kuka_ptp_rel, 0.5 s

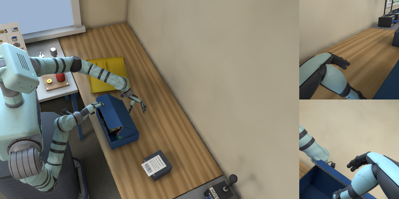R joints 6 0 -57 128 -29 -67 66, 360 77 223, 65 36 -67, 69 9 72, 60, tips 13 3 105, 18 75 106, 3 75 105. L joints 53 39 -55 67 96 -37 29, 599 111 66, -13 -56 -82, -98 21 0, 80, tips 12 7 104, 18 -86 105, 3 -86 106. Torso joints 280. Base. Camera 258 -706 1376, 27 54 -80, 95 -30 12

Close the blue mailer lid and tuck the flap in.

R: PTP_REL {A1 12.63, A2 -5.77, A3 12.26, A4 -1.49, A5 30.99, A6 -18.76, A7 -2.19}
R: GRIP(60.1)
L: PTP_REL {A1 0.03, A2 2.01, A3 -2.13, A4 2.70, A5 -1.72, A6 2.11, A7 3.14}
L: GRIP(80.1)
L: SET_thumb({thumb_x 0.9, thumb_y -0.2, thumb_z 0.3})
